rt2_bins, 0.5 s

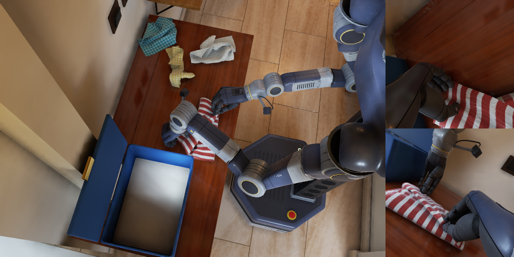R 414 -23 41, 44 33 -84, 84 19 51, 0, tips 14 39 124, 21 50 126, 3 49 125, -13 47 121, -28 49 110. L 525 99 23, -42 -6 -90, -89 -13 43, 33, tips 15 -23 124, 21 -70 125, 4 -71 125, -13 -72 121, -27 -74 109. Base. Camera 402 538 1233, 7 -37 -93, -97 -23 2

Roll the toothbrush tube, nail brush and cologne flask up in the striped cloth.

0 128 128 128 128 128 128 255 128 128 128 128 128 128 128 128 128 128 128 128 128 128 128 137 138 128 128 128 128 160 128 128 128 128 127 128 128 128 128 128 128 128 128 128 128 128 128 128
